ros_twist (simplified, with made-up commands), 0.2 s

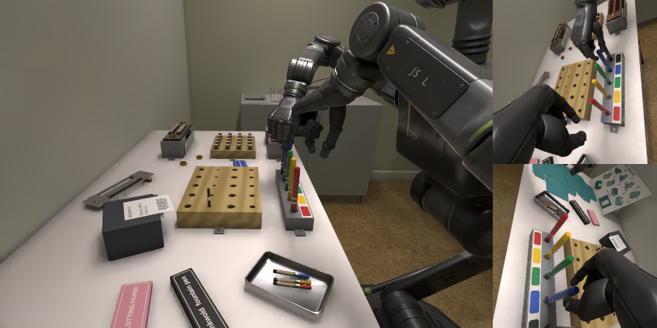R 411 -105 143, 0 0 -100, 50 87 0, 9, tips 15 30 125, 15 64 126, 7 44 74, -10 40 66, -21 39 59. L 388 134 223, 0 0 -100, -58 81 0, 6, tips 15 -32 125, 15 -61 125, 7 -44 75, -9 -41 66, -21 -39 60. Base. Camera 522 641 402, 1 -92 -39, -100 -1 1

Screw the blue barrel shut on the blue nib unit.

right_twist: {linear: {x: -0.001, y: -0.002, z: 0.000}, angular: {x: -0.01, y: 0.01, z: 1.48}}
right_gripper: {position: 0.009}
right_thumb: {thumb_x: 0.000, thumb_y: 0.000, thumb_z: 0.000}
right_index: {index_x: 0.000, index_y: 0.000, index_z: 0.000}
right_middle: {middle_x: 0.000, middle_y: 0.000, middle_z: 0.000}
right_ring: {ring_x: 0.000, ring_y: 0.000, ring_z: 0.000}
right_little: {little_x: 0.000, little_y: 0.000, little_z: 0.000}
left_twist: {linear: {x: -0.001, y: -0.002, z: 0.001}, angular: {x: 0.00, y: 0.00, z: 0.00}}
left_gripper: {position: 0.006}
left_thumb: {thumb_x: 0.000, thumb_y: 0.000, thumb_z: 0.000}
left_index: {index_x: 0.000, index_y: 0.000, index_z: 0.000}
left_middle: {middle_x: 0.000, middle_y: 0.000, middle_z: 0.000}
left_ring: {ring_x: 0.000, ring_y: 0.000, ring_z: 0.000}
left_little: {little_x: 0.000, little_y: 0.000, little_z: 0.000}
cmd_vel: {linear: {x: 0.000, y: 0.000}, angular: {z: 0.00}}
